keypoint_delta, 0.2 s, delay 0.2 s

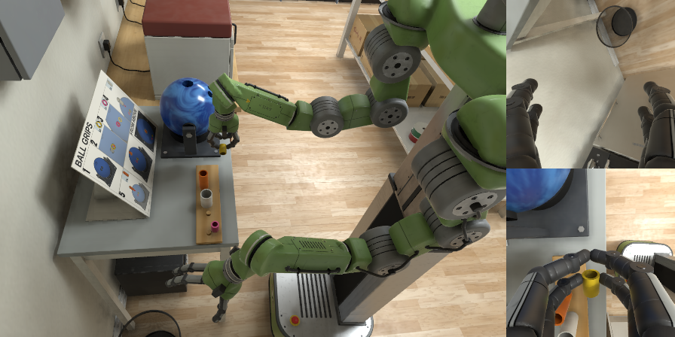R -34 809 787, -3 98 18, 100 1 10, 0, tips 18 -6 144, 18 6 143, -18 17 147, -18 -17 147. L -69 843 282, -57 82 -8, 77 49 -39, 126, tips 18 74 147, 18 -74 147, -18 -74 147, -18 74 147. Camera 933, 7 77 64, 100 -9 0

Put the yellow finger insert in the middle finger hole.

R500459512519466591527472570t500496502i500505502m500493498r500507498 L499500500
